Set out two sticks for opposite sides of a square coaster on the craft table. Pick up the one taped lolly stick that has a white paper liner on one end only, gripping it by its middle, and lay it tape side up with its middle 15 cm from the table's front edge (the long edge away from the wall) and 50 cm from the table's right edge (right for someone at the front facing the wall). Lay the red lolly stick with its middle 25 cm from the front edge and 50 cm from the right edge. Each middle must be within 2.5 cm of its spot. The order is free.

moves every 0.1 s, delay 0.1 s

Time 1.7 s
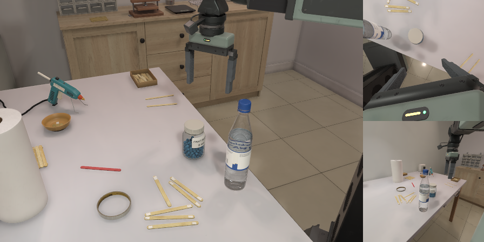C532 R524594448500600500415500552110e544527434

hold
R500497500
R500491500e500491500
R500482500e500484500
R500475500e500478500
R500471500e500477500
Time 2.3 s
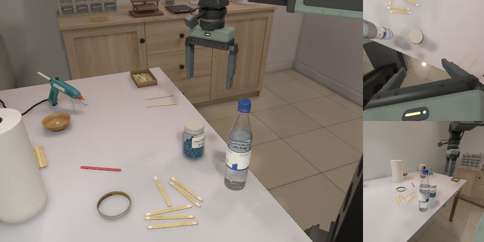C532 R524589448500600500415500552110e544523434

R500471500e500478500
R500472500e500478500
R500475500e500478500
R500483500e500483500
hold
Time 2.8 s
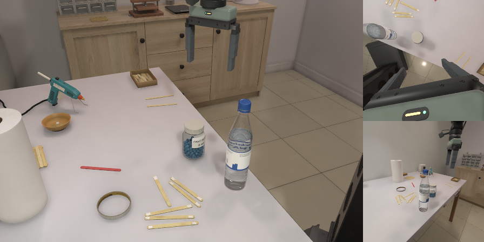C532 R524576448500600500415500552110e544510434

hold
hold
hold
hold
R502500491500506498460
R506499480500513497460
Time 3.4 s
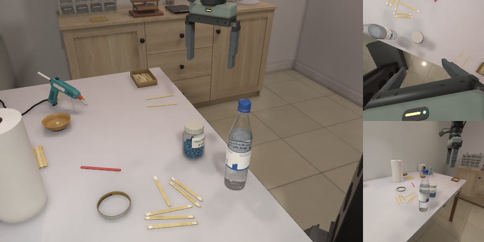C532 R524576448500600500415500552110e544509434

R509499469500520495460
R512499462499525493500
R512499458500528492470
R512498457501528492500
R512498457501528492500
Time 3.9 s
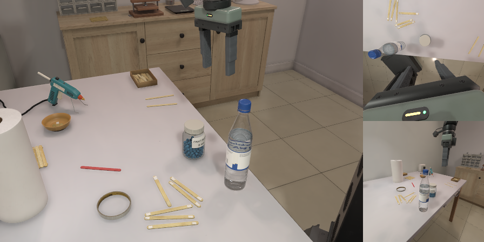C532 R528575431510599498441507580070e543508421

R513497458502528492500
R513497458503528492500
R512496458503528491500
R511496458504528491500
R511495460504527492500
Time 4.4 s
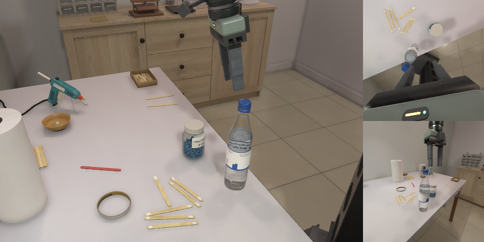C532 R535574409523597495490507599056e542508403

R509496468504521493500
R506497479502513495500
R502498490501507498500
hold
R500500500
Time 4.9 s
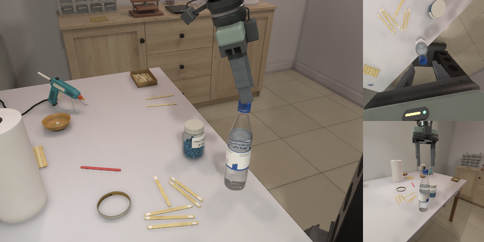C532 R538572394531595493523499597056e541508393

hold
hold
R500505500e498506501
R500514500e498514500
R500521500e499520500
R500523500e500522500
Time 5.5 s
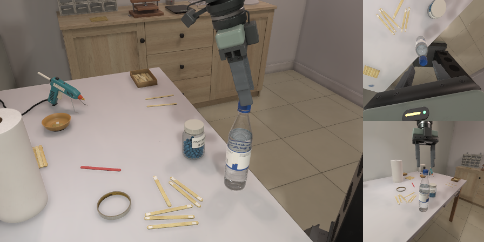C532 R538574394531595493523500597056e541511393

R500521500e499522500
R500514500e499515500
Re499506500
hold
hold
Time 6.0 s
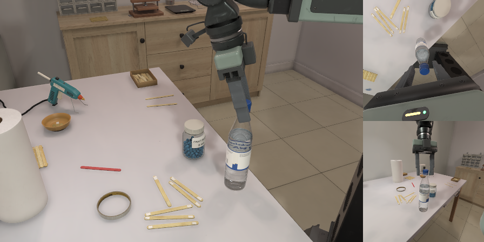C532 R538583394531595493523500597056e541520393

hold
R500500501500500500496
R500500502
R500500502
R500500501500500500496
hold
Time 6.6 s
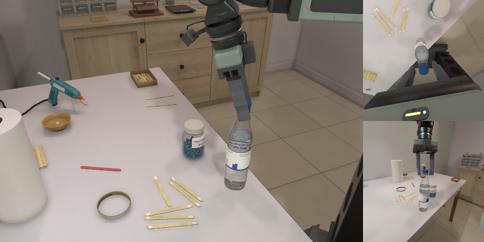C532 R538583395531595493523500597052e541519393

R500500500500500500496
hold
R500500500500500500496
hold
R500500500500500499496
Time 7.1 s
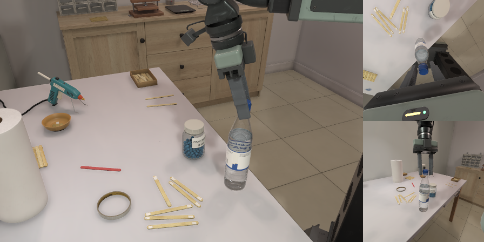C532 R538583395531595493523500597040e542519393

hold
R500500500500500500496
hold
R500500500500500500496
hold
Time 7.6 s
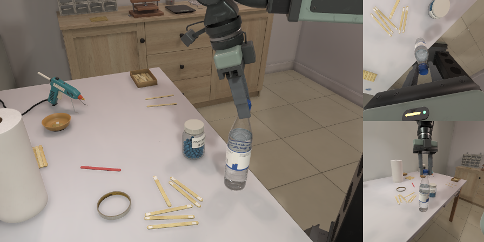C532 R539583395531595493523500597032e541520393

R500500500500500500496
hold
R500500500500500500496
hold
R500500500500500500496
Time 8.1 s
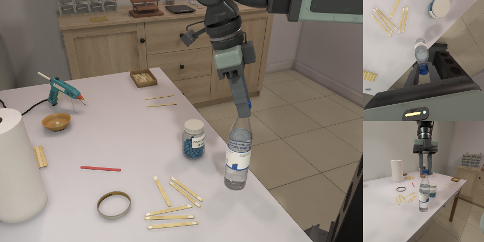C532 R539583395531595493523500597027e541520393

hold
hold
R500498500
R500495500e500495500
R500492500e500493500
R500494500e500494500
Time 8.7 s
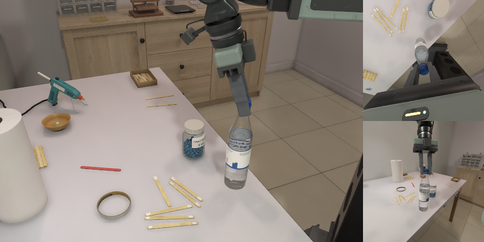C532 R539582395531595493523500597027e541519393

R500497500
hold
hold
R500499503
R501499508
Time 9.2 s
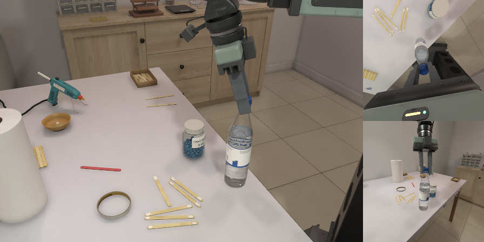C532 R538581395531595493523500597027e541517393

R502499513
R502500516500499500500
R502500517
R502499517
R502499513
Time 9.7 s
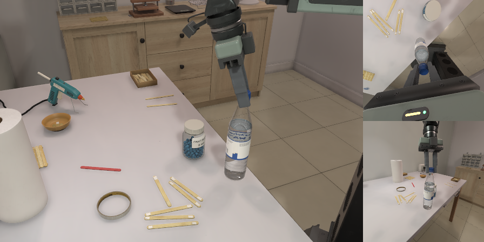C532 R540581403531595493523500597027e542517399

R501500508
R500500504
R500500501
hold
hold
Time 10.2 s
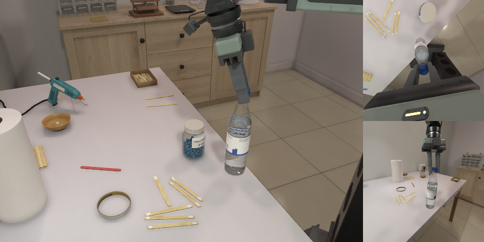C532 R540581406531595493523500597027e542517402

hold
hold
R500501500
R500505500e499506501
R500508500e499509501
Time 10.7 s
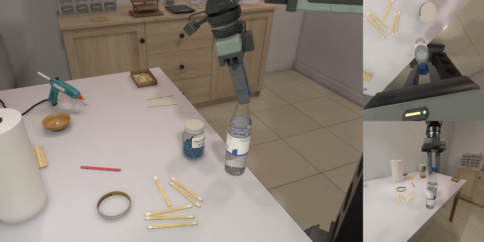C532 R540581406531595493523500597027e542517402

R500506500e500507501
Re500503501
hold
hold
R500501500500500500533
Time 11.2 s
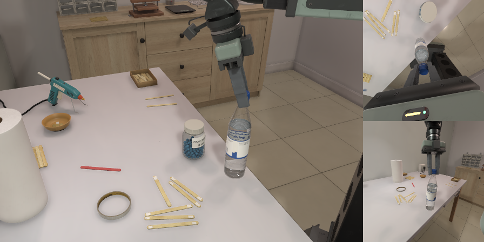C532 R540583406531595493523500597027e542520402

hold
hold
hold
hold
hold
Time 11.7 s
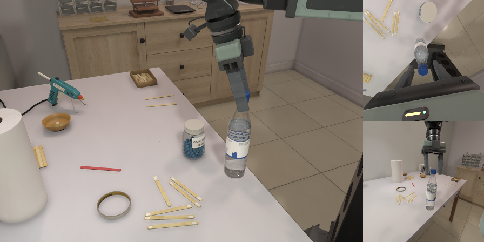C532 R540583406531595493523500597060e542520402

hold
hold
hold
R489500500
R475500500500499501500
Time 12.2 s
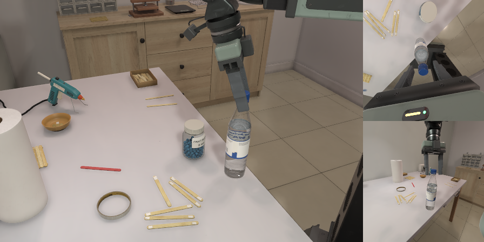C532 R540583406531595493523500597060e542520402

R460501501500499502500
R451501502500498502500
R447501502501498502500
R446502502501498503466
R446502501
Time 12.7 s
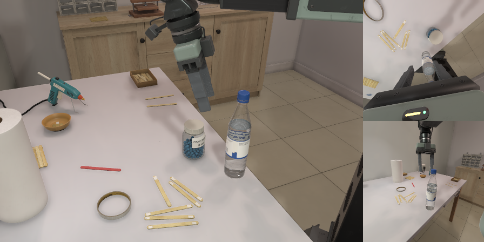C532 R516584407529595494520500598060e522520403

R446501501500498503500
R446502502501498503500
R446502502501498503500
R446501501
R446501501500498503500
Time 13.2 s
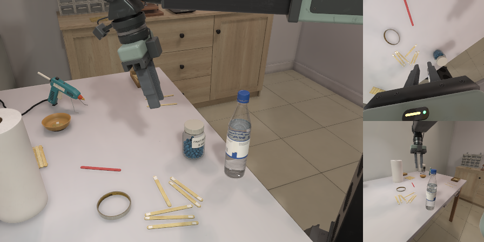C532 R487585408526597496516499599026e496520404

R447501502501498503500
R447501502501498503500
R446502501501498503500
R448502501
R460501502500499502500
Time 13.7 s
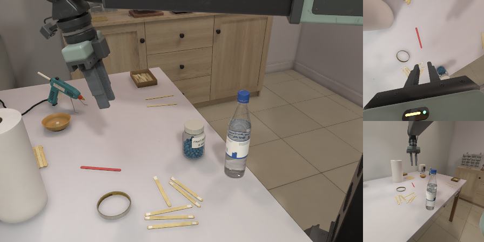C532 R458585409522597498513499599026e469520404

R474501501500499502500
R488500500
hold
hold
hold
